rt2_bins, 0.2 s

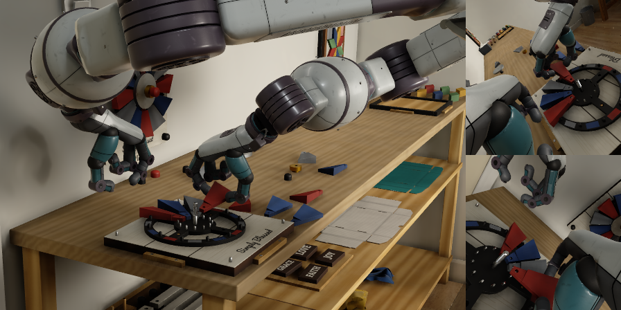R 566 219 54, 16 -14 -98, 96 23 13, 19, tips 24 31 134, 25 84 136, 9 56 78. L 648 400 94, 0 0 -100, -5 100 0, 23, tips 24 -28 133, 25 -88 135, 9 -54 93. Base. Camera -402 1255 531, 64 -72 -27, -74 -67 2

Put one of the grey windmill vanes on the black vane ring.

0 129 128 127 128 128 128 247 128 128 128 128 128 128 128 128 128 128 128 128 128 128 128 205 128 128 128 128 128 128 128 128 128 128 128 128
